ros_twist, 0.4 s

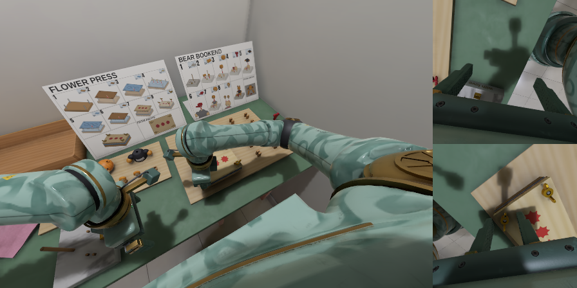R 341 -91 894, 1 0 -100, 93 -36 1, 42. L 287 101 945, 0 -1 -100, -100 -10 0, 110. Base. Camera 138 -35 1351, 54 -28 -79, -46 -89 0

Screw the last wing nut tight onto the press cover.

right_twist: {linear: {x: 0.000, y: -0.002, z: 0.000}, angular: {x: 0.00, y: 0.00, z: -0.23}}
right_gripper: {position: 0.010}
left_twist: {linear: {x: 0.000, y: 0.000, z: 0.000}, angular: {x: 0.00, y: 0.00, z: 0.00}}
left_gripper: {position: 0.110}
cmd_vel: {linear: {x: 0.000, y: 0.000}, angular: {z: 0.000}}
